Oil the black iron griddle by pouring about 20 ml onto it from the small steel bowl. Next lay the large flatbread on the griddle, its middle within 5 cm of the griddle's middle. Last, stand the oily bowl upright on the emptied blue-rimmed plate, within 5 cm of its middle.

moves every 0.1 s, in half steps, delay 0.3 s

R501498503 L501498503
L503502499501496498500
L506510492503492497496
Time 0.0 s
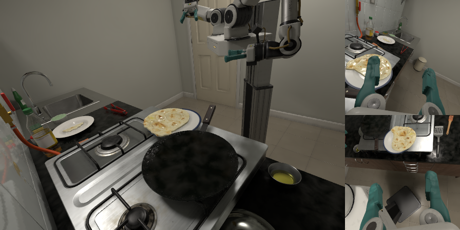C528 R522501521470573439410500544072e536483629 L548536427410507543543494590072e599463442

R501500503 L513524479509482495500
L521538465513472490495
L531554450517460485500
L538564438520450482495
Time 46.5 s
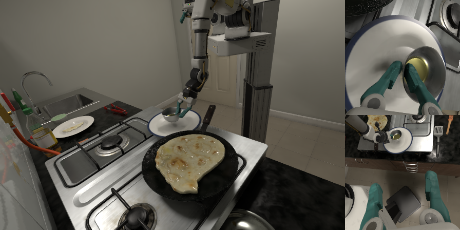C528 R522501522470573439410500544072e536482630 L492593418444577469427471562003e537477448

hold
L506496500
hold
hold
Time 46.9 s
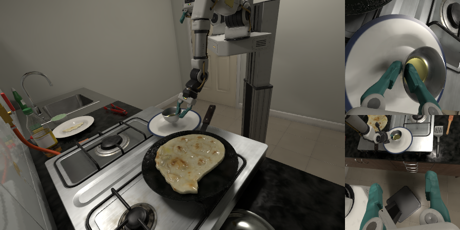C528 R522501522470573439410500544072e536482630 L492593418444577469427471562003e537477448

hold
hold
hold
hold
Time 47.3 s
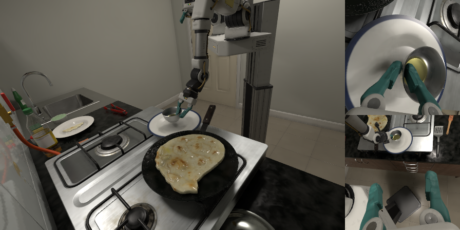C528 R522501522470573439410500544072e536482630 L493593418444577469427471562003e538477448

hold
hold
hold
hold
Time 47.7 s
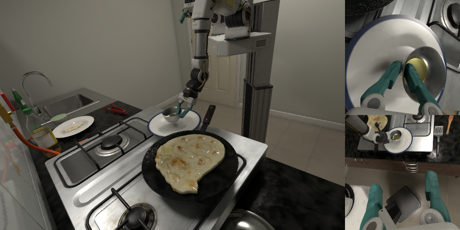C528 R522501522470573439410500544072e536482630 L493593418444577469427471562003e538477448

hold
hold
hold
hold
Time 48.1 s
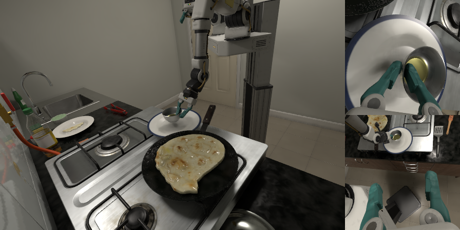C528 R522501522470573439410500544072e536482630 L493593418444577469427471562003e538477448

hold
hold
hold
hold
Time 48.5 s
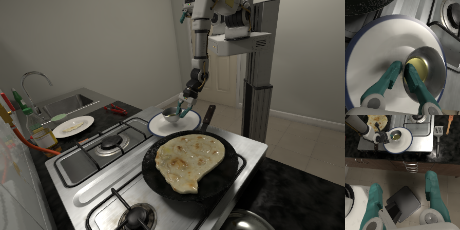C528 R522501522470573439410500544072e536482630 L493593418444577469427471562003e538477448

hold
hold
hold
hold
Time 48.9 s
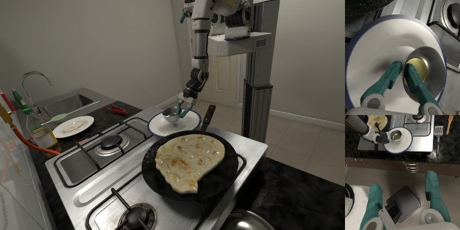C528 R522501522470573439410500544072e536482630 L493593418444577469427471562003e538477448

hold
hold
hold
hold
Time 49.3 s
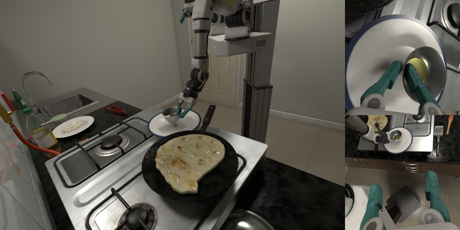C528 R522501522470573439410500544072e536482630 L493593418444577469427471562003e538477448

hold
hold
L501506503502502501500
L501516503
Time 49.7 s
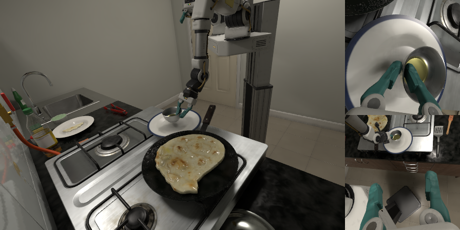C528 R522501522470573439410500544072e536482630 L493593418444577469427471562003e538477448

L503526503501502503500
L504528502
L504524502
L502516501
